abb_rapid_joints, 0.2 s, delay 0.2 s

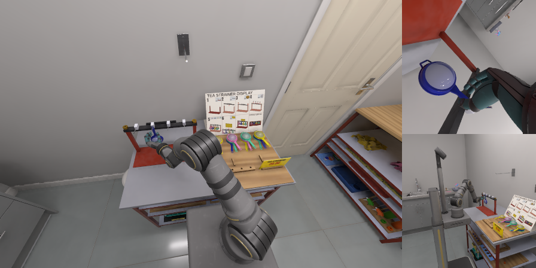R joints -36 43 0 108 -3 -62 -89, 556 336 1007, 100 2 2, -2 100 2, 22, tips 13 22 104, 18 57 105, 3 57 105. Torso joints 582. Base. Head -8 47. Camera 19 149 1554, 67 -10 -73, -14 -99 0
MoveAbsJ [-35.8,43.2,0.1,107.8,-2.6,-62.5,-88.7], vmax, fine, tool0;
g_MoveTo 22.1;
Set_thumb [12.8,22.1,104.3];
Set_index [17.7,56.7,105.3];
Set_middle [2.9,56.9,105.3];
Set_torso [581.9];
Set_base [0.0,0.0,0.0];
Set_head [-8.0,47.1];

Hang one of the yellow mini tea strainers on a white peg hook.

MoveAbsJ [-39.3,36.1,6.0,125.0,13.9,-75.6,-89.1], vmax, fine, tool0;
g_MoveTo 27.9;
Set_thumb [12.8,19.1,104.3];
Set_index [17.7,59.7,105.3];
Set_middle [3.9,59.9,105.3];
Set_base [0.0,-0.2,0.0];
